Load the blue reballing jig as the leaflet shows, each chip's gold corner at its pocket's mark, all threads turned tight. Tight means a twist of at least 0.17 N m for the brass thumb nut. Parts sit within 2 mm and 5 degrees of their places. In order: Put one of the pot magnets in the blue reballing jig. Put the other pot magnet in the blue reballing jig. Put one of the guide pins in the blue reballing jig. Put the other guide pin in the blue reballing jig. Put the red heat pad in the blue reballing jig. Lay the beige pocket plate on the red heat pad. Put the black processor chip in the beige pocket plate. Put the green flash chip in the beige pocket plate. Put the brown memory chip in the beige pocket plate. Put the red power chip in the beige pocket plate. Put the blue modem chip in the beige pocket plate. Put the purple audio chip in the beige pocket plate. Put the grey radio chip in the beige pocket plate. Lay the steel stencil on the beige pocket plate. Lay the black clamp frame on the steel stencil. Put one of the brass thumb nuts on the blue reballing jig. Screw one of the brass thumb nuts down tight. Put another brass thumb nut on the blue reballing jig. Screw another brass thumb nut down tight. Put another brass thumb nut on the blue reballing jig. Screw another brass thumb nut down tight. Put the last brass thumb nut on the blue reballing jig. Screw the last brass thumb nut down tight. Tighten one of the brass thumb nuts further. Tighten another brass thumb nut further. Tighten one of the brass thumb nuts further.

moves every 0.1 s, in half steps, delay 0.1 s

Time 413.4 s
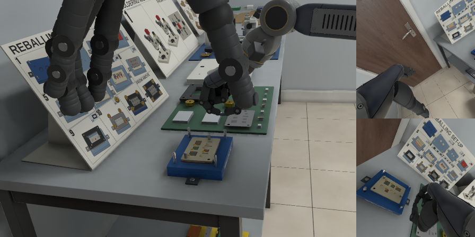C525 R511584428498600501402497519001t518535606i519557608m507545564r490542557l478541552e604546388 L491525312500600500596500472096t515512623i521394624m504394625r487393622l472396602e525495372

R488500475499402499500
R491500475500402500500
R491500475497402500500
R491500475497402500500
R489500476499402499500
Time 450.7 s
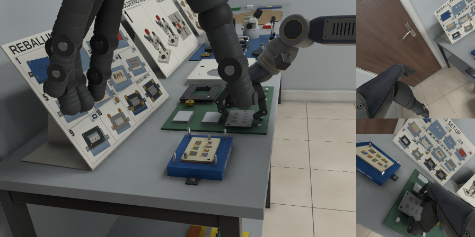C525 R525595451494600502404493528037t515511613i515583614m506544574r490540566l479539559e615546398 L491525312500600500596500472096t515512623i521394624m504394625r487393622l472396602e525495372

R496500502
R494500500
R497500500499500499500
R500500500498500496500
R500502500500500494500
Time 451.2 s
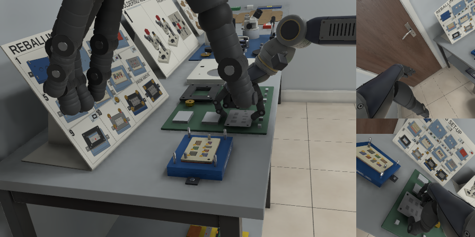C525 R524596451495600501404495528037t515511613i515583614m506544574r490540566l479539559e614547399 L491525312500600500596500472096t515512623i521394624m504394625r487393622l472396602e525495372

R500502500500500494500
R501502499498500493500
hold
R500500500499500499500
Rt500499501
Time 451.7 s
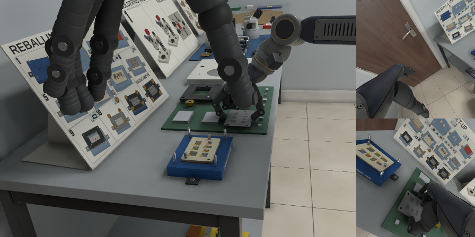C525 R523596451500600500404500528037t515511613i515583614m506544574r490540566l479539559e612547401 L491525312500600500596500472096t515512623i521394624m504394625r487393622l472396602e525495372

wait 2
Ri501497495
Rt500503500i500497500r500500499
Rt501506499i501495500m500500497r500500497l500500498
Rt500506499i500497502l500500497
Rt500505498m500500497r500500497
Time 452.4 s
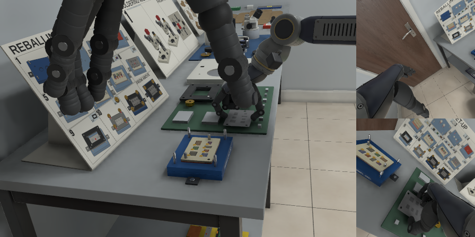C525 R523596451500600500404500528035t515512613i515580613m506544573r490540565l479539558e612547401 L491525312500600500596500472096t515512623i521394624m504394625r487393622l472396602e525495372

Ri500497499m500500497r500500497l501500497
Rm500500497r500500497
Rm500500497r500500497l501501498
Rm500500497r500501497l500501498
R501498499
R501488499i501496499m500500497l500501498
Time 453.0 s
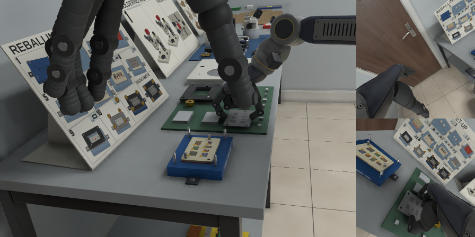C525 R523596451500600500404500528033t515514612i515580613m506544567r491540559l479540553e612547401 L491525312500600500596500472096t515512623i521394624m504394625r487393622l472396602e525495372

R501474499
R501454499m500501498r499501499l500501499
R498438493
R479438464
R458448431r500501499
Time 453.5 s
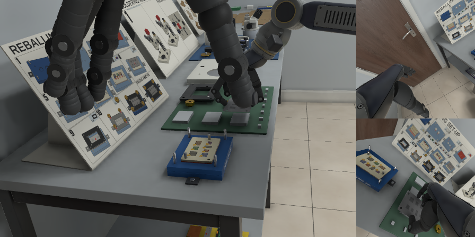C525 R522584448499600500404499528033t515514612i516579612m506545564r490541558l479541552e611548402 L491525312500600500596500472096t515512623i521394624m504394625r487393622l472396602e525495372

R445470407t500503499
R437488395
R434498389i500497499
R434500392
R445512407
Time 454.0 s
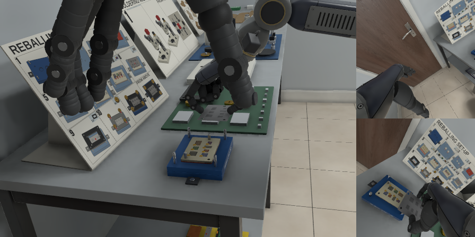C525 R506580423500600500404500528032t515514611i515578612m506545564r490542557l479541552e608549408 L491525312500600500596500472096t515512623i521394624m504394625r487393622l472396602e525495372

R459526429t500502499i500499499
R479534458
R494534483t500497500i499504500m500499510r500498509l500498508
R500522497t500499500i500501500m500499509r500498507l500498506
Rt500501499i500499499m500499504r500500503l500499503
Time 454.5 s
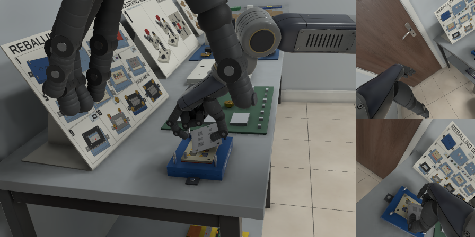C525 R498588410500600500404500528031t515515611i515578611m506543571r490540564l478540558e601550413 L491525312500600500596500472096t515512623i521394624m504394625r487393622l472396602e525495372

R503500503500500500500m500500497r500500497l501501498
R503498500m500500497r500500497
Rt500497500i499503500m500500504r500499504l500499503
Rt501500500i500500499m500500503r500500503l500499502
Rt500501500m500500499r500501499l500500499
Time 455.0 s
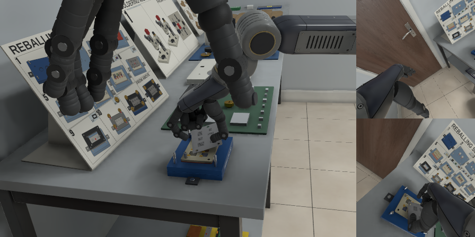C525 R498588410500600500404500528029t515516610i516577610m506543572r490540564l479539558e601550413 L491525312500600500596500472096t515512623i521394624m504394625r487393622l472396602e525495372

Ri500498499r500500497
Rt500498498i500502498m500500503r500500502l500500502
Rt500498500i500501500m500500504
Rt501500500i500499500m500500502r500500502l500500501
R503490503501496499500t500501501i500499501l501500499
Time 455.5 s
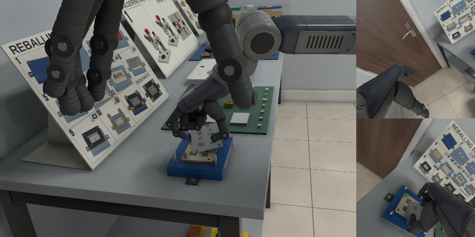C525 R498588410500600500404500528029t515516609i516577609m506543574r490540565l478539559e601550413 L491525312500600500596500472096t515512623i521394624m504394625r487393622l472396602e525495372

R504480507503492497500t500498502i500502503m500500499l501500500
R508482518504482493500t499495503i499506505m500500501r500500501l500500501
R511494529507470487500i499506505m500500502l500500502
R512504531508468486500t500496503
R512506528509470487500r500500501
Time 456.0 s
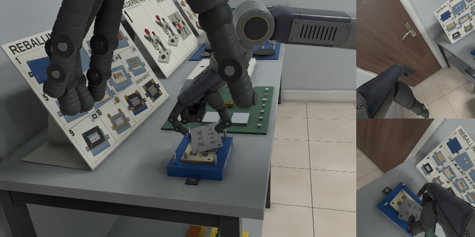C525 R501586416508600506401507509036t515512613i515583614m506543574r490540566l479539560e598550413 L491525312500600500596500472096t515512623i521394624m504394625r487393622l472396602e525495372

R509504517507480493500t500499501
R504500507503492497500
hold
hold
R501504499
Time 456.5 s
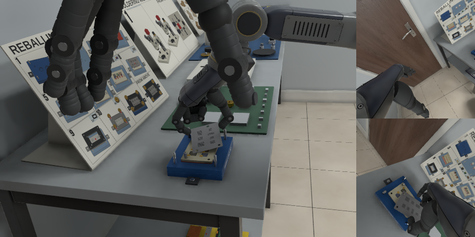C525 R502587419511599510401511500037t515511614i515583615m506543574r490540566l479539560e597550413 L491525312500600500596500472096t515512623i521394624m504394625r487393622l472396602e525495372

R503508497
R504510498
R503510500
R504508501
R503506500
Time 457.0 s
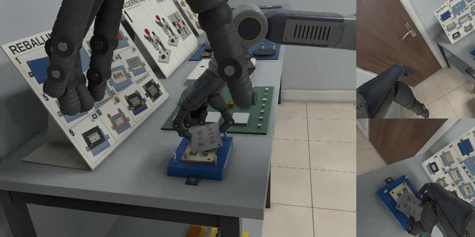C525 R502589419511599510401511500037t515511614i515583615m506543574r490540566l479539560e598550413 L491525312500600500596500472096t515512623i521394624m504394625r487393622l472396602e525495372

R500504500
R497502500
R496500499
R496500499
R497500500500500497500
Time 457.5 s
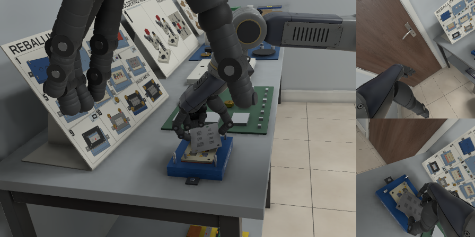C525 R501590419511599509401511500037t515511614i515583615m506543574r490540566l479539560e598550413 L491525312500600500596500472096t515512623i521394624m504394625r487393622l472396602e525495372

R500500500500500494500
R501502499500500494500
R501502499500500494500
R500502500500500494500
R503502500500500494500
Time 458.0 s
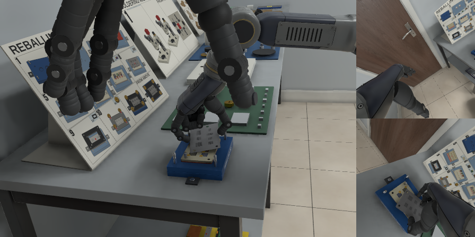C525 R501591419516598509401516500038t515511614i515583615m506543574r490540566l479539560e594550414 L491525312500600500596500472096t515512623i521394624m504394625r487393622l472396602e525495372

hold
R501500499501500499500
hold
hold
hold
